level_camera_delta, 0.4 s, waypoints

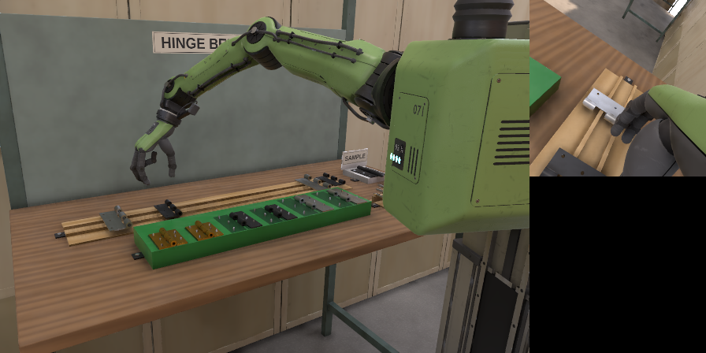R -268 321 1038, 14 99 2, -84 13 -53, 53, tips 15 13 125, 24 81 125, 6 81 126, -10 40 66. Base. Camera 431, 1 29 96, 100 -2 0

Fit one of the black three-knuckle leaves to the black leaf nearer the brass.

R499526500500500500499t500500500i500500500m500500500r500500500 B500500500
